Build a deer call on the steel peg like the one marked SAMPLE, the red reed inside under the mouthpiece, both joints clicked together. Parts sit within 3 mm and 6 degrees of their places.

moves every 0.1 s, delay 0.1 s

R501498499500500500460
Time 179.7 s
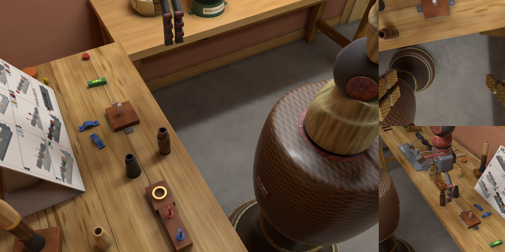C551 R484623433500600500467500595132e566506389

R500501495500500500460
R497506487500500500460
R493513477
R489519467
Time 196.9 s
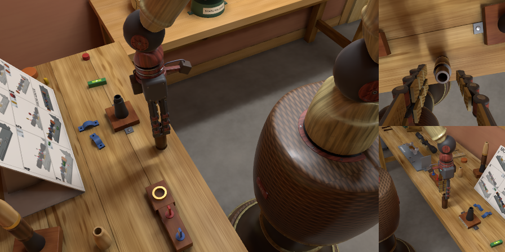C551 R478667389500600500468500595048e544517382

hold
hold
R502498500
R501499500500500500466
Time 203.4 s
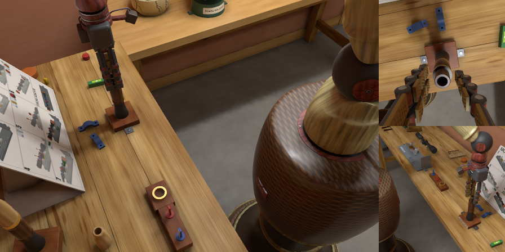C551 R447649415500600500468500595044e532522392

R502476498
R505464491500503501500
R510462481500507500500
R517476466500510500500
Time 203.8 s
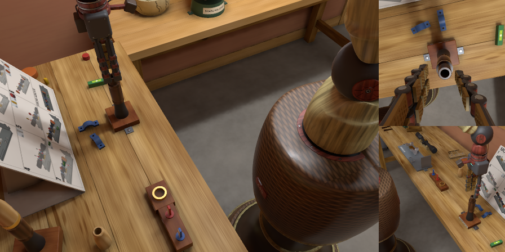C551 R449637412500600500472500596045e538517389

R522496454500511500500
R525514450500513499500
R523519451500514499500
R523524453499515500500
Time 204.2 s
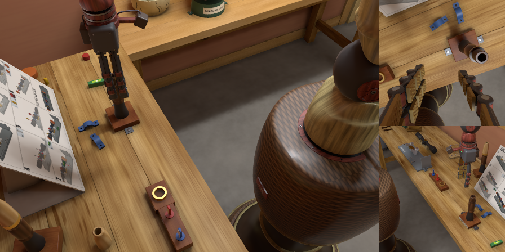C551 R458640393500600501490499599056e545514382

R523524453499516500500
R524525453499517500500
R523525453500517500500
R524526454500516500500
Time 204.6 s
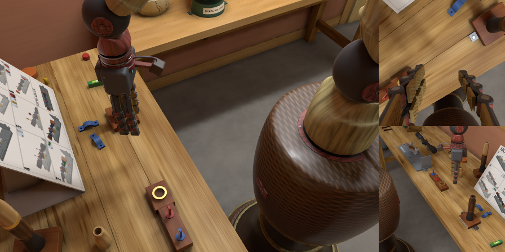C551 R468651373500600501514499599056e547514375

R523525454499515500500
R522527455499514500500
R521530458499513500500
R518533466499511500500
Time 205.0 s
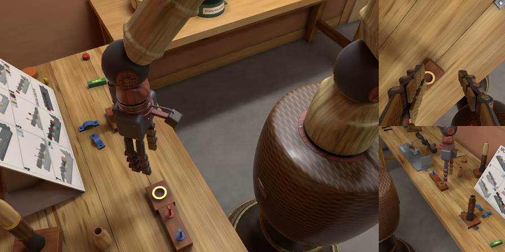C551 R477663354500600501534499594056e545517367

R513533475499509501500
R508528486499506501500
R505520494498504500500
R501509499
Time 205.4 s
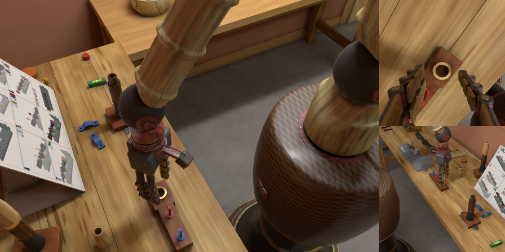C551 R481675347500600501544499590056e540521363

hold
hold
hold
hold
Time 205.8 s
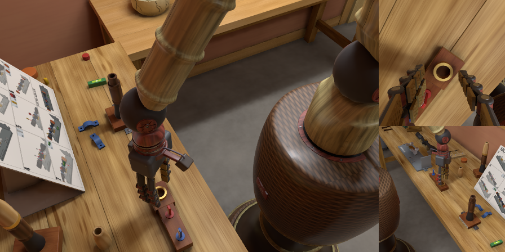C551 R481676347500600500544500590056e539522363

hold
R500499502
hold
R500499502
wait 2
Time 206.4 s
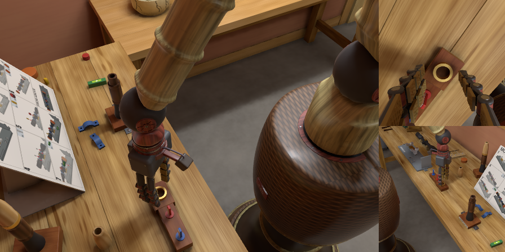C551 R480676347500600500544500590056e539522363

hold
R501504501500500500493
R501509502
R501511502
R501508502
